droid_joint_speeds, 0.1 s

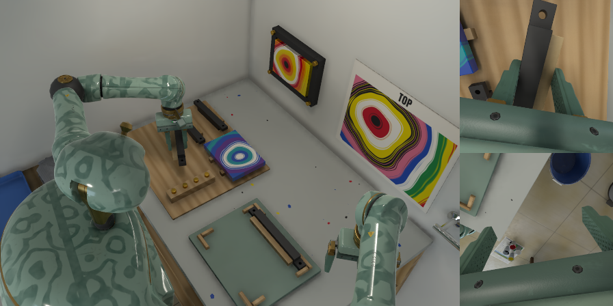R joints 123 40 -104 89 -109 114 -43, 524 -236 252, -1 0 -100, 78 -62 -1, 110. L joints 79 88 -79 109 128 -98 -58, 376 442 86, -5 -18 -98, -95 30 0, 39. Torso joints 308. Base. Camera 75 -510 1118, 31 60 -74, 89 -46 0

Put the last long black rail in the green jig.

[0.00, 0.01, 0.00, 0.02, 0.00, 0.00, 0.01, 0.00, 0.92, -0.40, -0.95, 0.38, -0.02, -0.16, -0.53, 1.00, 0.000, 0.000, 0.000, 0.00]
